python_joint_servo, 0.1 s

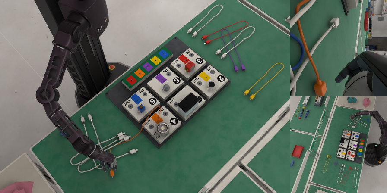R joints 6 74 -19 66 112 -23 -95, 472 -593 42, 40 -53 -75, 80 60 0, 16, tips 12 19 104, 12 59 105, 5 37 62, -8 33 55, -18 33 50. Torso joints 672. Base. Camera 836 -773 1486, -24 37 -90, 89 46 -5
arm.servo_j([0.101, 1.286, -0.329, 1.146, 1.949, -0.395, -1.652])
arm.gripper.move(0.016)
arm.move_thumb(0.012, 0.019, 0.104)
arm.move_index(0.012, 0.059, 0.105)
arm.move_middle(0.005, 0.037, 0.062)
arm.move_ring(-0.008, 0.033, 0.055)
arm.move_little(-0.018, 0.033, 0.050)
torso.move(0.672)
base.move(0.000, 0.000, 0.000)

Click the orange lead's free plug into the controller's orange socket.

arm.servo_j([0.158, 1.209, -0.320, 1.059, 1.932, -0.435, -1.732])
arm.move_thumb(0.012, 0.020, 0.104)
arm.move_ring(-0.009, 0.033, 0.054)
